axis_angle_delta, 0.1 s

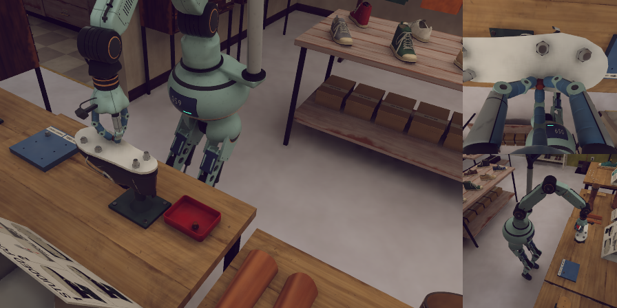R 489 178 973, -1 0 -100, -34 -94 0, 13, tips 0 -15 147, 13 8 147, -12 7 147. Base. Camera 945 901 1561, -64 -47 -61, -63 77 6

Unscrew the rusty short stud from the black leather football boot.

position: 0.0 0.0 0.0; rotation: 0.00 0.00 1.00 29.0; gripper: 0.0; thumb: 0.0 0.6 -0.3; index: -0.8 -0.5 -0.4; middle: 0.8 -0.4 -0.4
base: 0.0 0.0 0.0
